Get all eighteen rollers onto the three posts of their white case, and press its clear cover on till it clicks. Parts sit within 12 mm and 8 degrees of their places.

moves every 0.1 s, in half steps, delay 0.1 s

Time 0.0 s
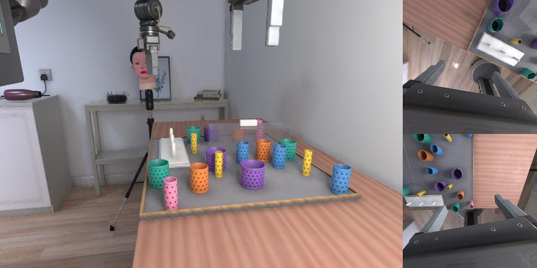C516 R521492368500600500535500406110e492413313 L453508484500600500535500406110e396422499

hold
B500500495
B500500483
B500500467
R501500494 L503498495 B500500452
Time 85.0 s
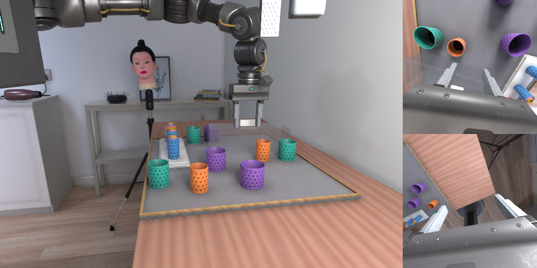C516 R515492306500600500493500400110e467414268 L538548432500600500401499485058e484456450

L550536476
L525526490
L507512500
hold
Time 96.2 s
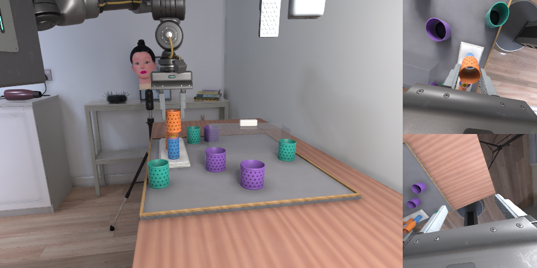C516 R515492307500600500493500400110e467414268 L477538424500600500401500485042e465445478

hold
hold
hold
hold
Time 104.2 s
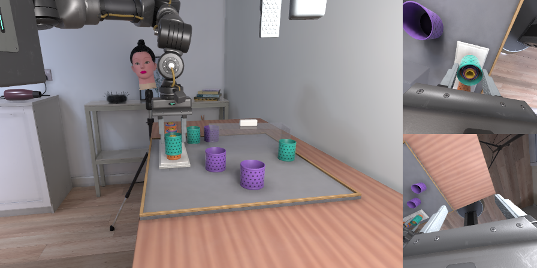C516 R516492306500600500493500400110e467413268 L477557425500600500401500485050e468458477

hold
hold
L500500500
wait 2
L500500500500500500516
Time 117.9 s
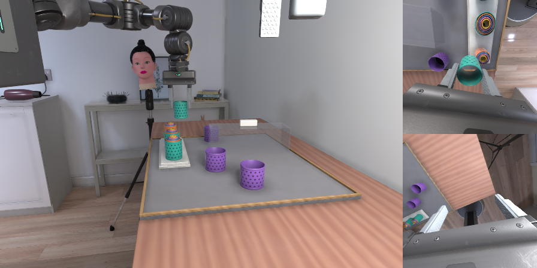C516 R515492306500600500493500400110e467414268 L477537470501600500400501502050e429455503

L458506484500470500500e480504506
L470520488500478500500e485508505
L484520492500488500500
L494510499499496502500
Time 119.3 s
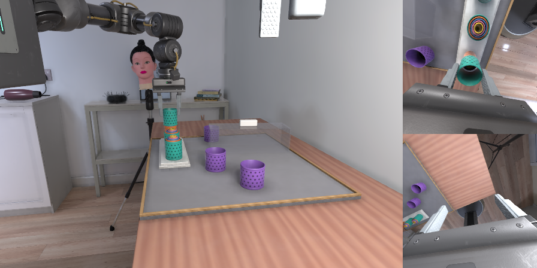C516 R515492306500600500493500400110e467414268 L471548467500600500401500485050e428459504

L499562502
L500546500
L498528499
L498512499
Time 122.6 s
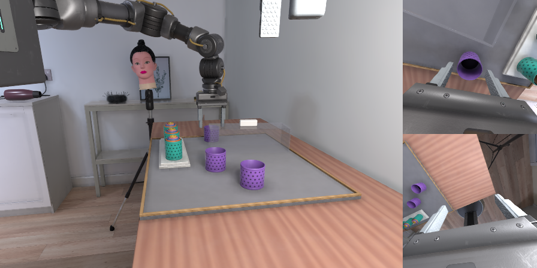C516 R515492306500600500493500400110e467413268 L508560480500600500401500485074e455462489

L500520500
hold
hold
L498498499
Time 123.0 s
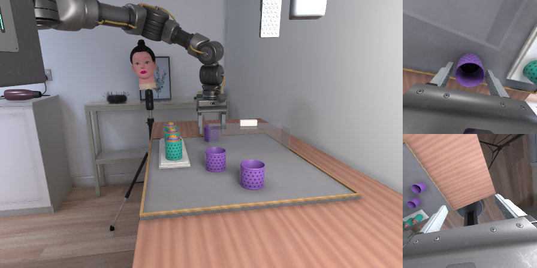C516 R515492306500600500493500400110e467413268 L508563480500600500401500485074e456463489

hold
L500500500500500500481
L500500500
hold
hold
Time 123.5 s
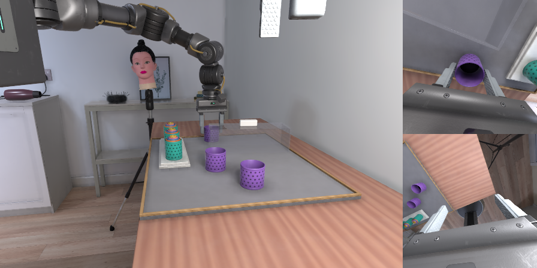C516 R515492306500600500493500400110e467413268 L508563480500600500401500485058e456463489

L498490499
L497474498
L481454493
L454438483
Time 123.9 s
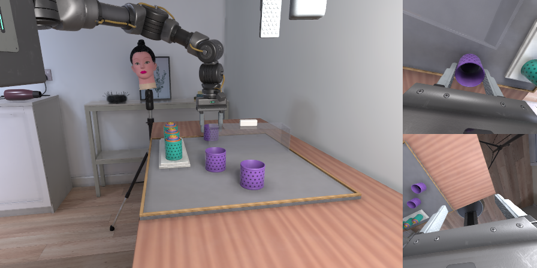C516 R516492306500600500493500400110e467413268 L508560480500600500401500485058e453461490

L432432477
L420432474e431472540
L416436472e435476533
L416438469
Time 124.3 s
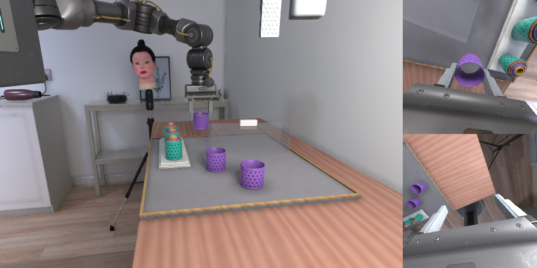C516 R515492306500600500493500400110e467414268 L493546475501600500401501485058e439455498

L414450468
L407470469
L420494474
L448514482
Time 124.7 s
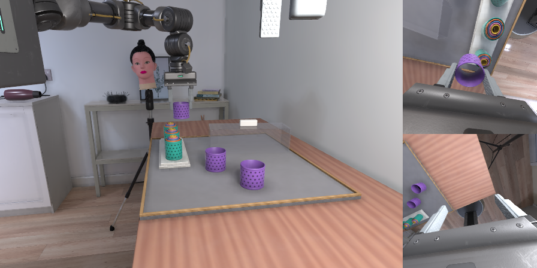C516 R515492306500600500493500400110e467414268 L475538469501600500401501485058e427457504

L476522490
L491514495
hold
hold
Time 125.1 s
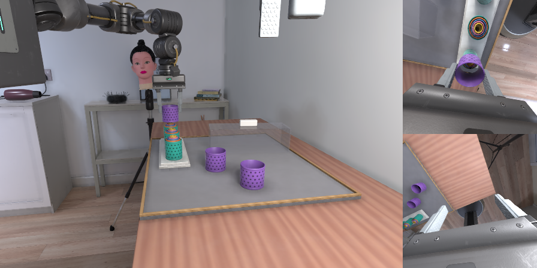C516 R516492306500600500493500400110e467414268 L471541467500600500401500485058e426458504

hold
hold
L499512502
L499526502
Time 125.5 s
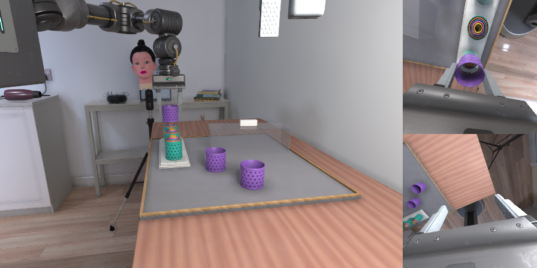C516 R515492306500600500493500400110e467414268 L470541467500600500401500485058e426458504

L499544502
L500556500
L498564499
L500562500
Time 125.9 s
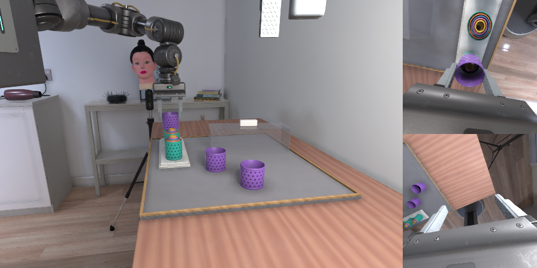C516 R515492306500600500493500400110e467414268 L470551468500600500401500485058e428461504

L501546498
L498528499
L498512499
hold
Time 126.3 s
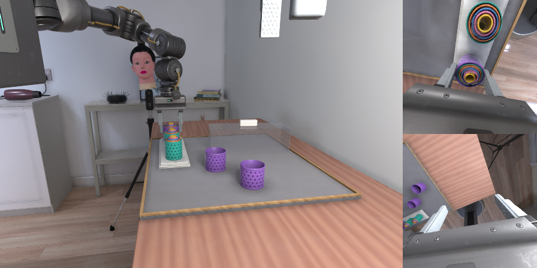C516 R516492306500600500493500400110e467414268 L470560468500600500401500485058e430463503

hold
hold
L500500500500500500516
hold
L500498500
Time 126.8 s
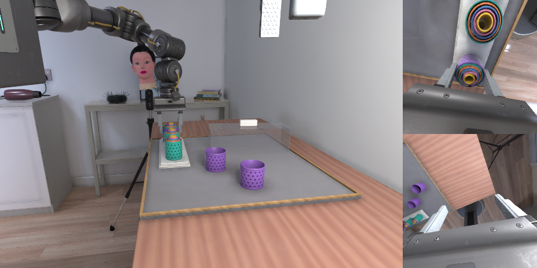C516 R515492306500600500493500400110e467414268 L470560468500600500401500485060e430463503

hold
L501496498
L500484500e498490499
L501468498
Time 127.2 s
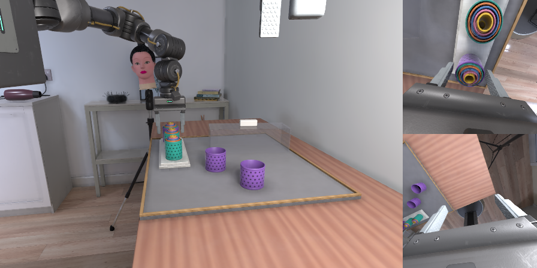C516 R515492306500600500493500400110e467413268 L470558468500600500401500485074e430462503

L501444494
L507432485
L526446462
L543472437e575470466
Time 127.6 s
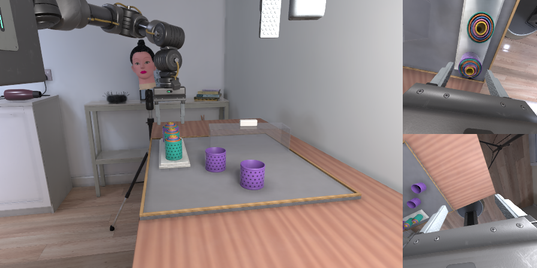C516 R515492306500600500493500400110e467413268 L472546464500600500401500485074e431458503

L555490421
L559496414
L559500412
L559500412
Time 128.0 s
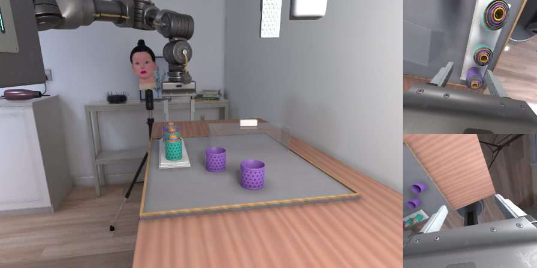C516 R516492306500600500493500400110e467414268 L483545449500600500401500485074e451453491

L559500412
L559502412e581488421
L558510413
L557518415
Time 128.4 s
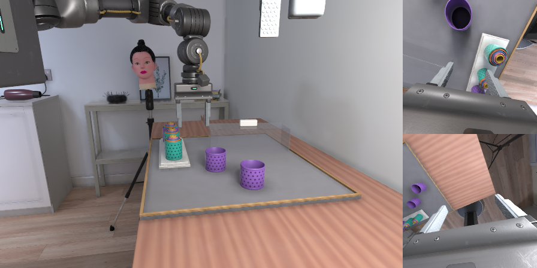C516 R515492306500600500493500400110e467414268 L497546429500600500401500485074e468452475

L555528419
L552532426
L537534448
L522528469
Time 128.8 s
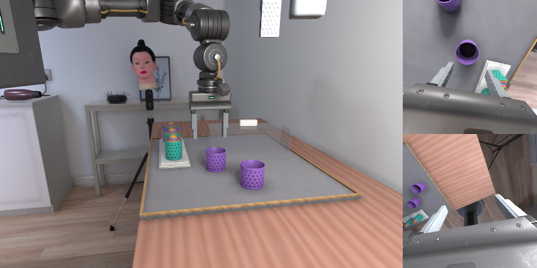C516 R515492306500600500493500400110e467414268 L506552415500600500401500485074e479456460

L508516486
hold
hold
hold
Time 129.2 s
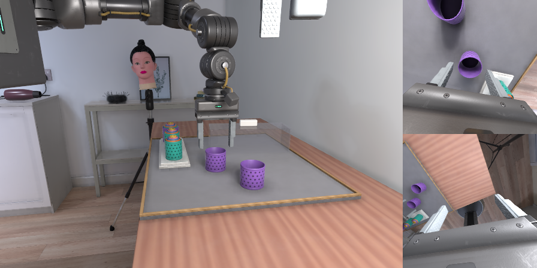C516 R515492306500600500493500400110e467414268 L508555412500600500401500485074e481458458

hold
L499520502
L497538501
L497544501
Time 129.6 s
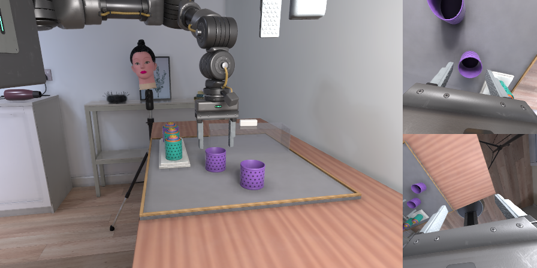C516 R515492306500600500493500400110e467414268 L508559412500600500401500485074e481460458

L500534500
L499520502
hold
hold
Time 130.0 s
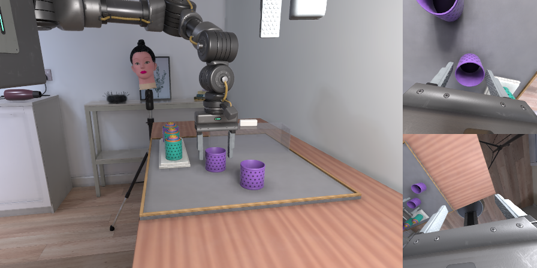C516 R516492306500600500493500400110e467414268 L508563412500600500401500485074e481464458

hold
hold
L500500500500500500482
hold
hold
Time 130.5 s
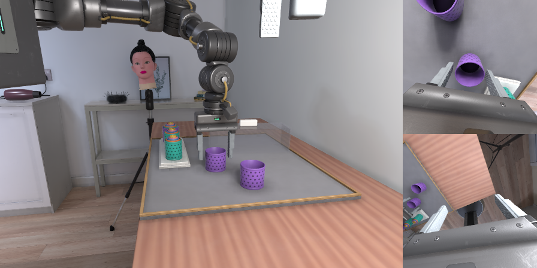C516 R516492306500600500493500400110e467414268 L508563412500600500401500485071e481464458

hold
hold
hold
L500492500
L497476501e498480503
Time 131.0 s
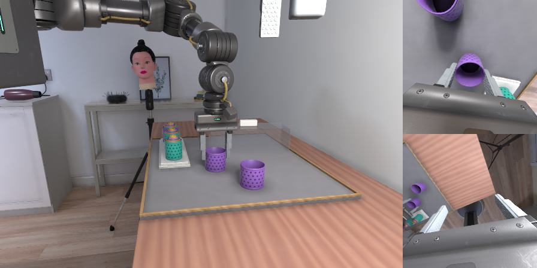C516 R515492306500600500493500400110e467414268 L508563412500600500401500485058e481463458

L487456511e491462515
L471438529e475458541
L454430545e461456560
L446430554e451458568
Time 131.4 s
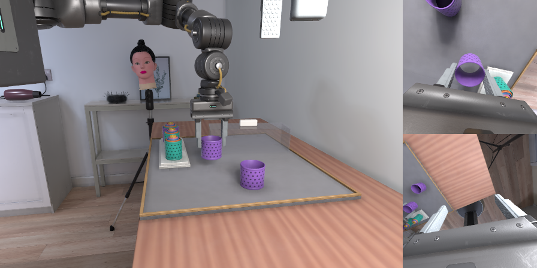C516 R516492306500600500493500400110e467414268 L502551417500600500401500485058e476455465

L441434558e446458565
L439442561
L434454565
L429470569
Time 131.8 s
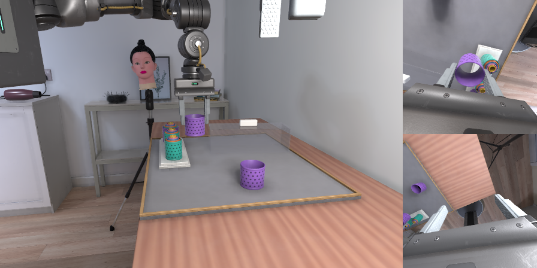C516 R516492306500600500493500400110e467414268 L490539430501600500401501485058e463448480

L426486572
L428496571
L442506556
L465518535
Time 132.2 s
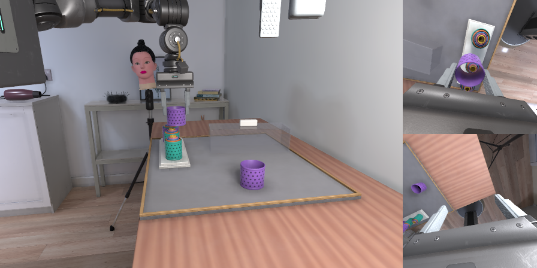C516 R515492307500600500493500400110e467414268 L476538444501600500401500485058e447451494

L483520516
hold
hold
hold
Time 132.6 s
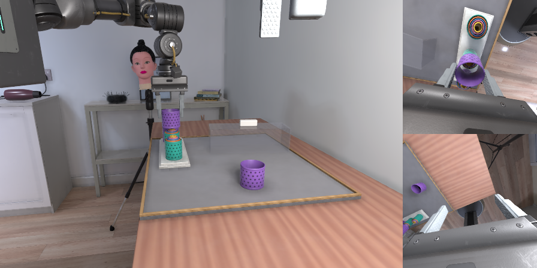C516 R516492306500600500493500400110e467414268 L474541446500600500401500485058e445453495

hold
L500512500
L500526500
L502544501e509516496
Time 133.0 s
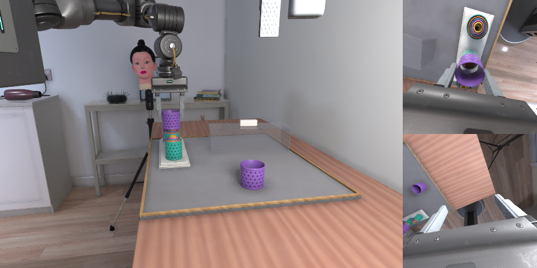C516 R515492306500600500493500400110e467414268 L473544446500600500401500485058e446454495

L502556501e513520494
L500564500e513528494
L497564501e514528492
L500548500e510526495
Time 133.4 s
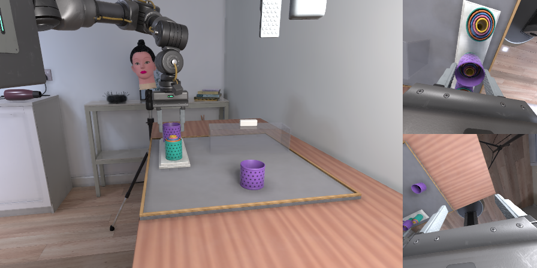C516 R515492306500600500493500400110e467414268 L473556446500600500401500485058e449459494

L500526500e503514499
L498514499
hold
L500500500
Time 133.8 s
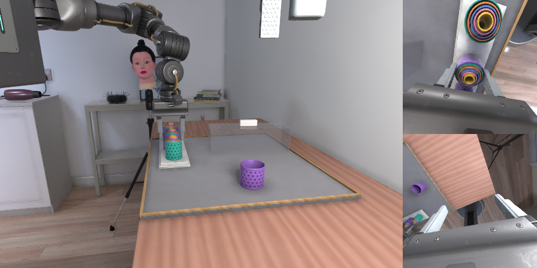C516 R515492306500600500493500400110e467414268 L473560446500600500401500485058e449461493

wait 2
L500500500500500500516
hold
L500498500
hold
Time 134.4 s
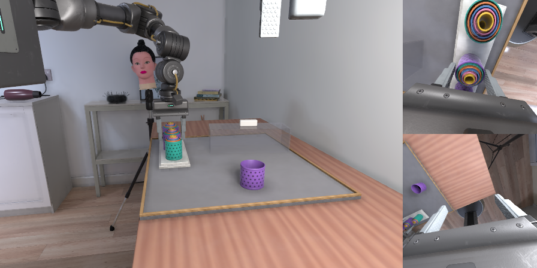C516 R515492306500600500493500400110e467414268 L474560446500600500401500485074e449461493

L500490500
L500476500
L502454497
L505434491
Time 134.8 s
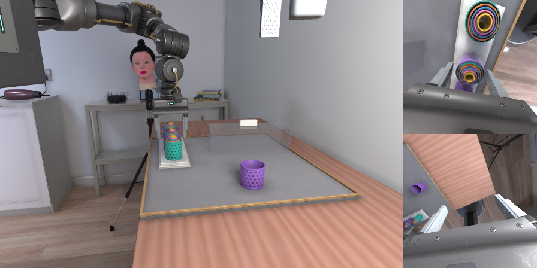C516 R516492306500600500493500400110e467414268 L474556446500600500401500485074e448459494

L522436476
L544460452
L562484433e578474438
L572496425
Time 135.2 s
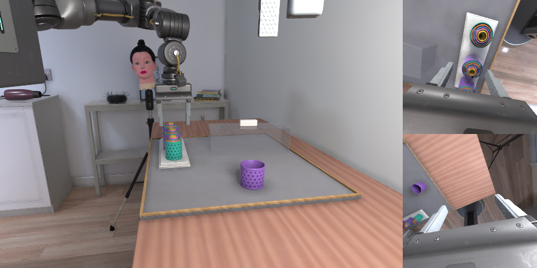C516 R515492306500600500493500400110e467414268 L480546439500600500401500485074e457453487

L574498421
L572502420
L571504422
L571510422
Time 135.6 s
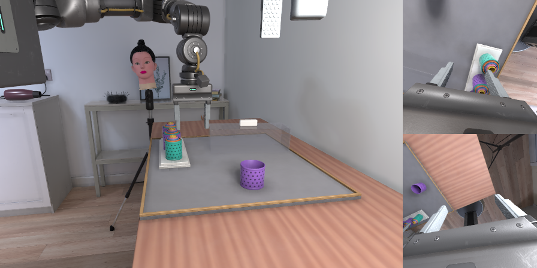C516 R515492306500600500493500400110e467414268 L497546421499600500401499485074e473452470

L571512422
L571516422e552506408
L573514423
L570514423
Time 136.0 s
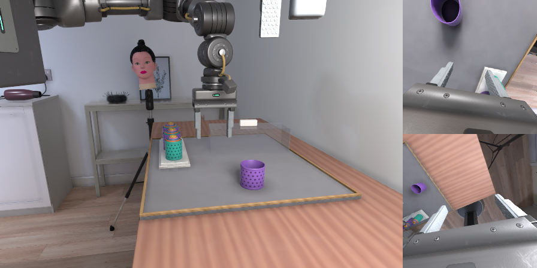C516 R516492306500600500493500400110e467413268 L510548407499600500401499485074e484453451

L570514423
L570516423
L560520436
L539522459
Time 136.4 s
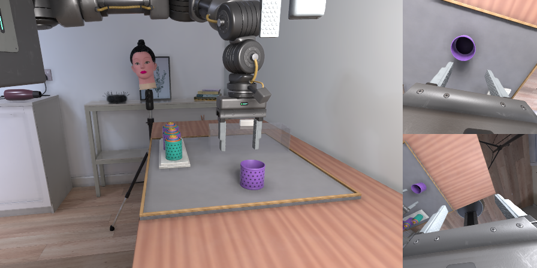C516 R516492306500600500493500400110e467414268 L526552389499600500401499485074e490458431

L519518481
L506508494
hold
hold
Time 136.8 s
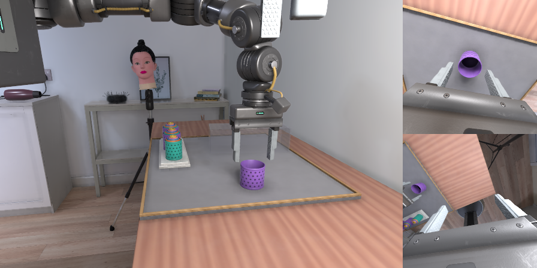C516 R515492306500600500493500400110e467414268 L529555387500600500401500485074e491460427

L500500500
L500504500
L500520500
L499536502
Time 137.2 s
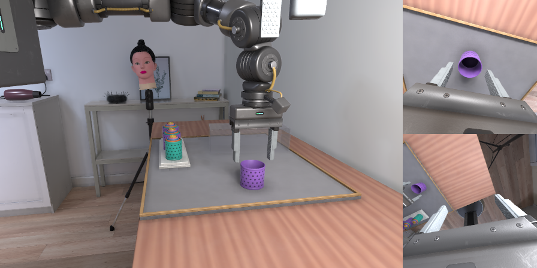C516 R515492306500600500493500400110e467414268 L529556387500600500401500485074e491461427

L499540502
L500534500
L500520500
hold
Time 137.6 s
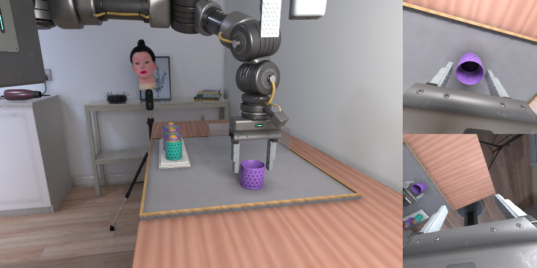C516 R516492306500600500493500400110e467414268 L529563387500600500401500485074e491466426

hold
hold
L500500500500498500481
hold
L500500500500500500500
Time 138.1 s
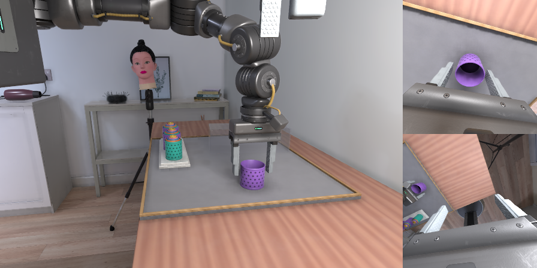C516 R515492306500600500493500400110e467414268 L529563387500600500401500485074e491466426

hold
hold
hold
L497490501
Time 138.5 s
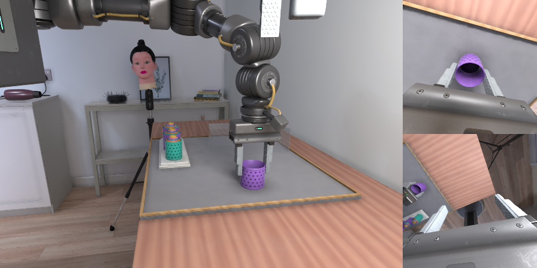C516 R515492306500600500493500400110e467414268 L529563387500600500401500485058e491466426

L496476502
Re500500500 L480462514e497464528
L457452532
L436452547
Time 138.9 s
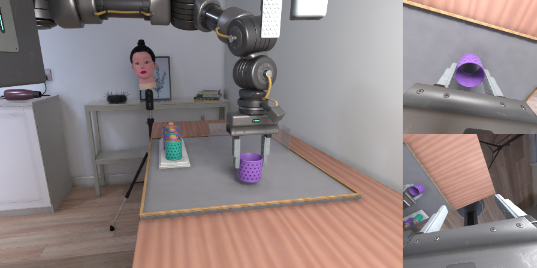C516 R516492306500600500493500400110e467414268 L523555391500600500401500485058e490460432

L423456556
L420460559
L418462560
L420462559
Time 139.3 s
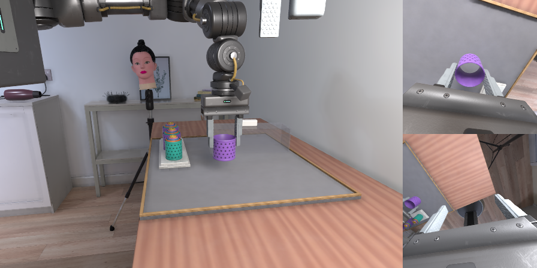C516 R515492306500600500493500400110e467414268 L508548402501600500401501485058e484454451

L417462559e457470577
L417462559e454466571
L418462560e450462570
L418470560e448462562
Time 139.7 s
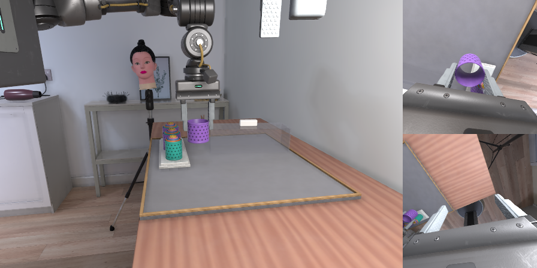C516 R515492306500600500493500400110e467414268 L489539416501600500401501485058e474447467

L420482559
L433498548
L457516532
L479522515
